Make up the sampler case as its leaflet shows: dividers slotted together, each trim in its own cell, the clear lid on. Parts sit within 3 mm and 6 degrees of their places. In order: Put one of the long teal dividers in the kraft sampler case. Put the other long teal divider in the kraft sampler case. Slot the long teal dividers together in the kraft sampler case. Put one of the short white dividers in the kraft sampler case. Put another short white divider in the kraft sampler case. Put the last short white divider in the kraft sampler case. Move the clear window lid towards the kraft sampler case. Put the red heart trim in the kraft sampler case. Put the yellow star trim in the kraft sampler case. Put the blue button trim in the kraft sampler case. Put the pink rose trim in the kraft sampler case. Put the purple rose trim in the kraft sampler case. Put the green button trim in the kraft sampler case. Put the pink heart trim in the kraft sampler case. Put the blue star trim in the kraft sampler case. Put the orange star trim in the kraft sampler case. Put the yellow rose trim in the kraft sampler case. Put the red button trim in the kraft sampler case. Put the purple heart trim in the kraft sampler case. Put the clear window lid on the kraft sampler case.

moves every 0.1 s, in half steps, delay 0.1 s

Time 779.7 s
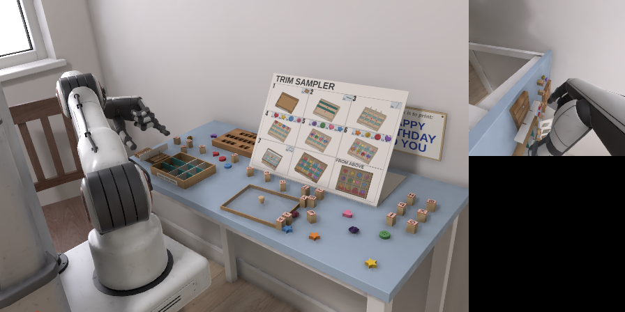C526 R416640584556559442573498568075t522501677i522632678m509562605r486557594l470555584e400576504

R492472520548524538500t500511500i500490500
R492472520552526538500t500511500i500489500
R489474517553528537500t500511500i500489500
R486478513551534529500t500510500i500489500
R486486506545540521500t500509500i500489500
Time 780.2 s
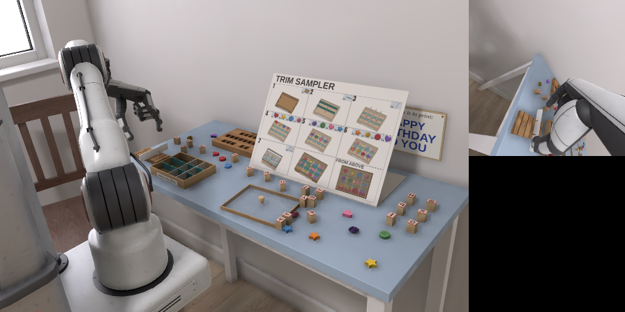C526 R411636591519593469589497545049t522518677i522615678m509562605r486557594l470555584e409557497

R490504486532544512500t500509500i500488500
R497516462519550503500t500509500i500488500
R502514458515558501500t500509500i500487500
R507504465517564502500t500510500i500487500
R515498472515566501500t499511500i500487500
